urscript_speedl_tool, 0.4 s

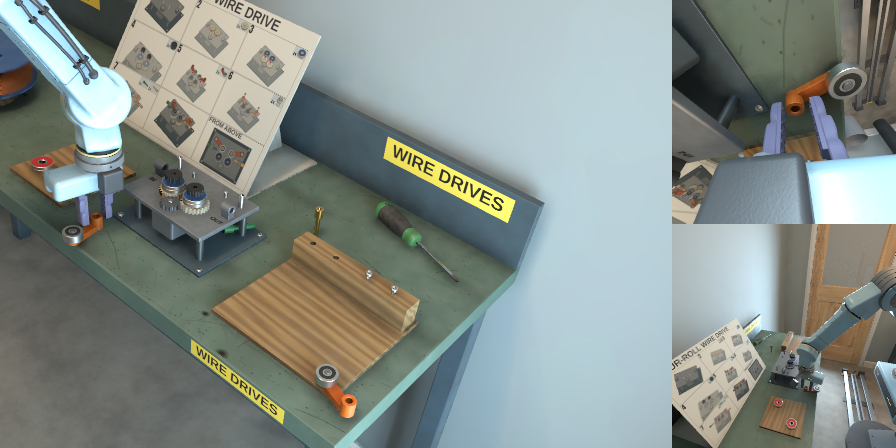R -267 687 912, 0 100 1, -75 1 -66, 26. Base. Camera 707, 8 59 81, 99 -14 0

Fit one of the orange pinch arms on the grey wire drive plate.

speedl(in_tool([0.001, 0.006, 0.011, 0.00, 0.00, 0.00]), a=5)
rq_move(163)
set_base([0.000, 0.000, 0.000])
